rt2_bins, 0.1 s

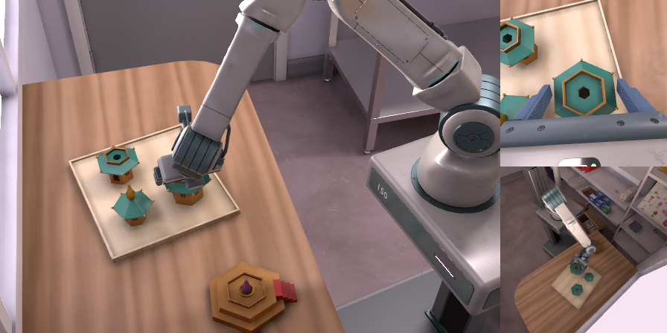R 506 -273 890, -5 -58 -81, -100 9 0, 98. Camera 758 605 1805, -29 -65 -70, -91 42 -1

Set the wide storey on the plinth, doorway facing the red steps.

0 128 127 124 128 128 128 29
